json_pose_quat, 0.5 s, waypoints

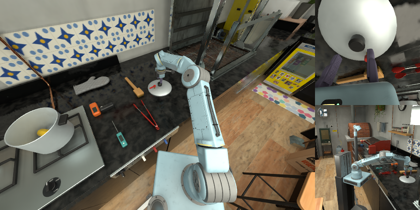R 686 262 1012, 1 -1 -100, -89 -47 0, 58. Base. Head 8 52. Camera 14 195 1567, 61 9 -79, 14 -99 0
{"arm": {"position": [0.686, 0.262, 1.012], "rotation": [0.003, 0.856, -0.517, 0.005], "gripper": 0.058}, "base": [0.000, 0.000, 0.000], "head": [0.140, 0.909]}

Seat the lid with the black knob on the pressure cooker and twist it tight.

{"arm": {"position": [0.691, 0.263, 0.960], "rotation": [0.003, 0.856, -0.518, 0.005], "gripper": 0.050}, "head": [0.141, 0.908]}
